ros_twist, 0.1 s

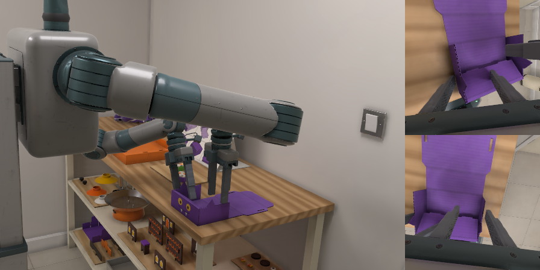R 541 -63 940, 0 0 -100, -1 -100 0, 63. L 488 53 899, 0 -42 -91, 0 -91 42, 85. Base. Camera -224 -1116 1482, 53 81 -25, 84 -54 6

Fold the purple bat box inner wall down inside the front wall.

right_twist: {linear: {x: -0.051, y: 0.018, z: 0.032}, angular: {x: 0.16, y: 0.39, z: -1.58}}
right_gripper: {position: 0.057}
left_twist: {linear: {x: 0.000, y: 0.000, z: 0.000}, angular: {x: 0.00, y: 0.00, z: 0.00}}
left_gripper: {position: 0.084}
cmd_vel: {linear: {x: 0.000, y: 0.000}, angular: {z: 0.00}}
